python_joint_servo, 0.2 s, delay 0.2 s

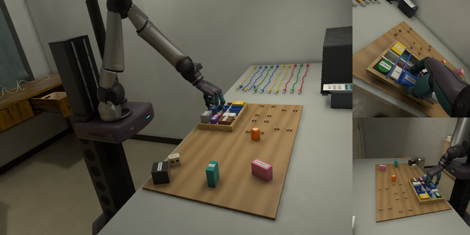R joints -38 20 5 122 -73 26 107, 417 247 837, -1 1 -100, 100 2 -1, 33, tips 16 23 125, 22 71 126, 4 70 126, -10 40 66, -21 39 60. Torso joints 578. Base. Camera 861 -785 1300, -49 77 -40, 87 47 -17
arm.servo_j([-0.670, 0.348, 0.084, 2.138, -1.281, 0.445, 1.863])
arm.gripper.move(0.033)
arm.move_thumb(0.016, 0.023, 0.125)
arm.move_index(0.022, 0.071, 0.126)
arm.move_middle(0.004, 0.070, 0.126)
arm.move_ring(-0.010, 0.040, 0.066)
arm.move_little(-0.021, 0.039, 0.060)
torso.move(0.578)
base.move(0.000, 0.000, 0.000)

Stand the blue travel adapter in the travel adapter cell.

arm.servo_j([-0.662, 0.335, 0.094, 2.135, -1.250, 0.453, 1.828])
arm.gripper.move(0.039)
arm.move_thumb(0.015, 0.019, 0.126)
arm.move_index(0.022, 0.075, 0.126)
arm.move_middle(0.003, 0.075, 0.126)
